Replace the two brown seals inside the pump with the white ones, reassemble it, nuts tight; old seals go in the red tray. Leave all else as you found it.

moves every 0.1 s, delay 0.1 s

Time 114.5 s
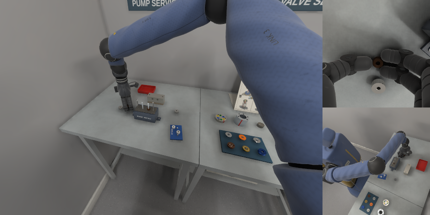C541 R445620393500600500533500405012t500482658i515517659m485517659e542493355 E503540

hold
Rt500503501i500497501m500498501
Rt500504501i500496501m500496501
hold
Rt500504500i500496500m500496500
Rt500499500i500500501m500501500
Rt500500499i500499499m500499499
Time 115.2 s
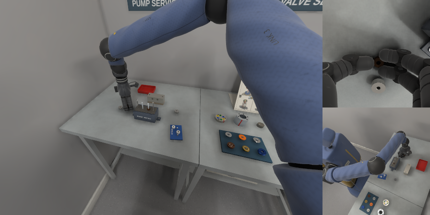C541 R445620393500600500533500405005t500485658i515513660m485514660e542493355 E503540

Rt500502498i500498499m500498499
hold
hold
hold
R499498499
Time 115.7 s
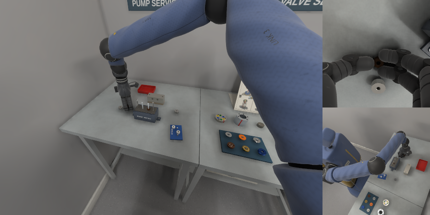C541 R445620393500600500533500405005t500485657i515513659m485513659e542493355 E503540

R499494500
R500488501
R502482505t500502500
R507482514500499500500t500501500m500499500
R513485525500497500500
